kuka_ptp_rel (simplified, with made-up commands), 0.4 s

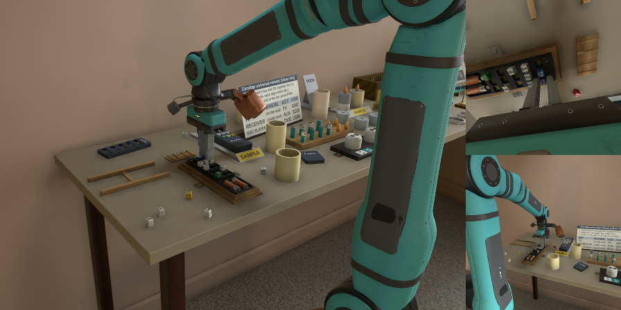R joints -23 -4 121 0 63 95, 532 200 41, 0 -1 -100, 95 32 -1, 15. Camera -440 479 470, 86 -31 -39, -33 -94 3

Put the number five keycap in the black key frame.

PTP_REL {A1 -5.76, A2 -3.14, A3 0.96, A4 0.04, A5 1.89, A6 -12.21}
